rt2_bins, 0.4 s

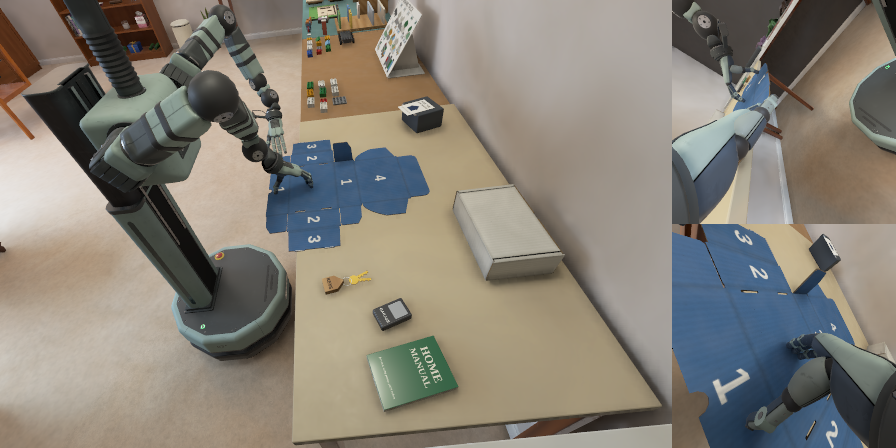R 400 -24 797, -9 -3 -100, 92 38 -10, 81, tips 13 -16 100, 18 95 101, 3 97 101, -11 96 99. L 326 281 751, 3 -17 -98, -14 97 -18, 24, tips 47 -87 63, 22 -120 82, 4 -127 89, -15 -122 82. Base. Camera 549 -844 1462, -2 69 -72, 99 -7 -9

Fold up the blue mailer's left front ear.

0 128 128 128 128 128 128 0 128 128 128 128 128 128 128 128 128 128 128 128 130 99 136 132 128 123 179 128 128 128 128 128 128 128 128 128 128 128 128 128 128 128
